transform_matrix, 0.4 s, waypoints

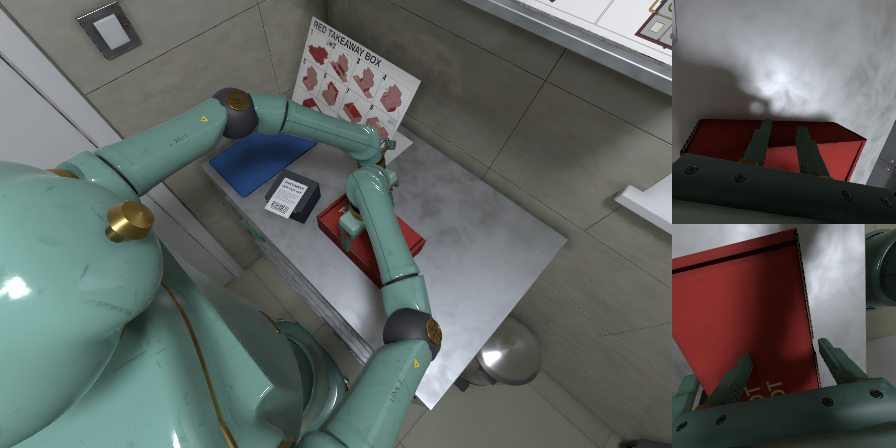R 443 32 939, -7 0 -100, -100 3 7, 86. L 574 60 919, 7 -38 -92, -8 -92 37, 32. Base. Camera 181 -191 1670, 29 35 -89, 72 -70 -4
right matrix: -0.032 -0.997 -0.073 0.443 -0.999 0.032 0.000 0.032 0.003 0.073 -0.997 0.939; gripper: 0.086
left matrix: 0.995 -0.078 0.066 0.574 -0.047 -0.924 -0.379 0.060 0.090 0.374 -0.923 0.919; gripper: 0.032
base: 0.000 0.000 0.000

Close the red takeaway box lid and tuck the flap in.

right matrix: -0.032 -0.999 -0.026 0.450 -0.999 0.032 0.015 0.019 -0.014 0.026 -1.000 0.963
left matrix: 0.934 -0.202 0.294 0.565 -0.105 -0.943 -0.316 0.096 0.341 0.265 -0.902 0.963; gripper: 0.029
